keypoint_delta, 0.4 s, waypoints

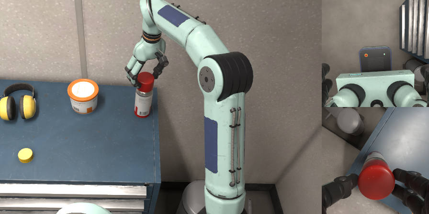R 40 805 842, -2 100 0, -85 -1 -53, 55, tips 0 -39 176, 15 38 178, -15 38 178. L -45 642 105, 0 100 0, -4 0 100, 152, tips 0 92 177, 15 -91 178, -15 -91 178. Camera 1000, 9 75 66, 99 -12 0

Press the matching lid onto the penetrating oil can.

R501523501487499491513499507t500524494i500481496m500482496 L500500500
